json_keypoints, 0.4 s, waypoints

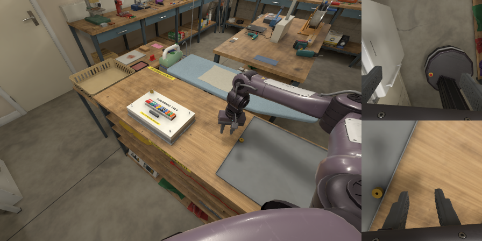R 483 -402 985, 0 0 -100, 46 89 0, 36. L 366 430 1221, 0 0 -100, 22 -98 0, 110. Base. Head -21 49. Camera 127 -28 1596, 62 -23 -75, -35 -94 0
{"right": {"points": [483.3, -402.0, 1104.6, 470.2, -426.7, 984.6, 495.7, -377.2, 984.6]}, "left": {"points": [366.5, 429.9, 1341.0, 380.5, 366.3, 1221.1, 352.2, 493.2, 1221.0]}, "base": [0.0, 0.0, 0.000], "head": [-0.359, 0.850]}

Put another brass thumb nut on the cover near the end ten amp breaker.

{"right": {"points": [482.9, -413.8, 1119.8, 484.0, -445.7, 999.9, 480.8, -382.1, 999.8]}, "left": {"points": [367.4, 430.6, 1340.6, 381.2, 366.9, 1220.7, 352.9, 493.8, 1220.5]}, "base": [0.1, 0.1, 0.000]}
